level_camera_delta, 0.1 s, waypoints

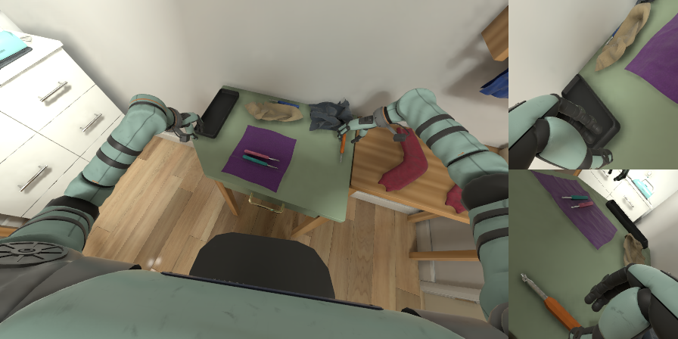R 342 523 399, 0 100 0, -94 0 33, 30, tips 13 18 105, 17 61 105, 4 60 105. L -208 464 382, 0 100 0, -35 0 -94, 20, tips 13 -28 105, 18 -62 107, 3 -60 106. Base. Camera 1327, -2 89 46, 100 2 0

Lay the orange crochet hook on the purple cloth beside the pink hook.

R500499500500501500500t500499500i500499500m500500500 L500500501501500499499t500499500i500500500m500500500
